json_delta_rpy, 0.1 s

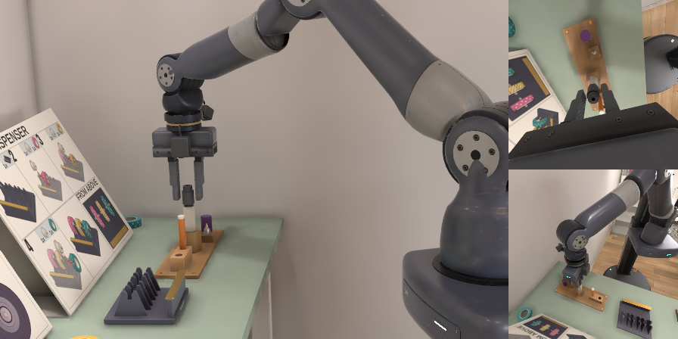R 428 -469 120, 0 0 -100, -94 34 0, 31. Camera 614 1040 523, -20 -95 -23, -98 21 -4

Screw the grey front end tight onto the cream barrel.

{"arm": {"rotation": {"roll": 0.0, "pitch": 0.0, "yaw": 11.9}}}
